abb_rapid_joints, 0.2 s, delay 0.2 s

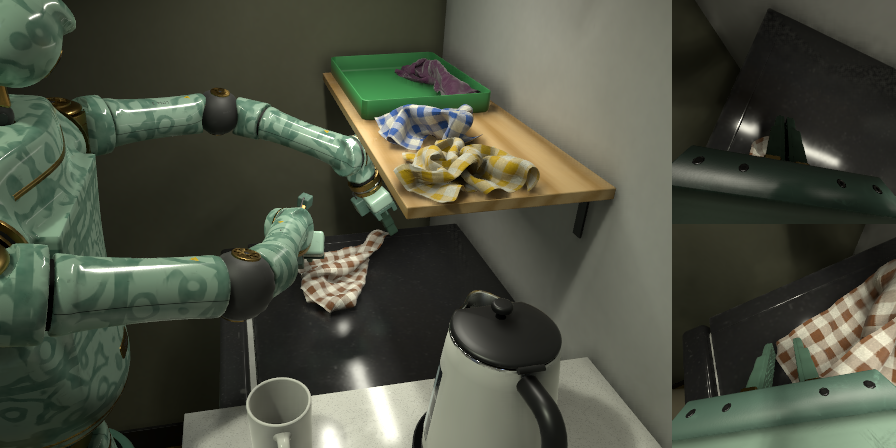R joints 79 -13 -99 59 -114 38 -10, 484 258 28, 18 67 -72, 97 -25 1, 26. L joints 92 33 -101 65 90 -66 -113, 688 273 64, 45 6 -89, 14 -99 0, 2. Torso joints 323. Base. Camera 348 -768 679, 18 86 -48, 98 -21 -1
T_ROB_R: MoveAbsJ [78.6,-13.0,-99.2,59.1,-113.7,37.9,-10.1], vmax, fine, tool0;
T_ROB_R: g_MoveTo 26.3;
T_ROB_L: MoveAbsJ [92.5,32.6,-101.3,64.9,89.5,-65.7,-113.1], vmax, fine, tool0;
T_ROB_L: g_MoveTo 1.9;
Set_torso [323.2];
Set_base [0.0,0.0,0.0];

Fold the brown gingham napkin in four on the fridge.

T_ROB_R: MoveAbsJ [75.4,-15.5,-98.8,52.8,-111.0,35.6,-15.3], vmax, fine, tool0;
T_ROB_L: MoveAbsJ [92.3,32.4,-101.2,64.3,89.7,-65.5,-113.6], vmax, fine, tool0;
Set_base [0.2,0.0,0.0];
